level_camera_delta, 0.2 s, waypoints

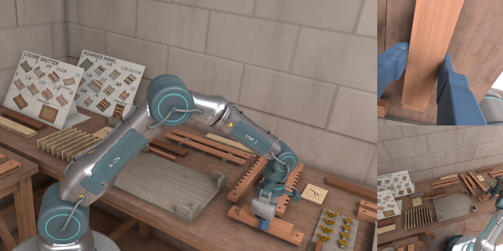R 311 726 888, -1 100 0, -49 0 -87, 44. Base. Camera 761, 4 42 91, 99 -10 0

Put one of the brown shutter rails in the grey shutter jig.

R496453502499501499489
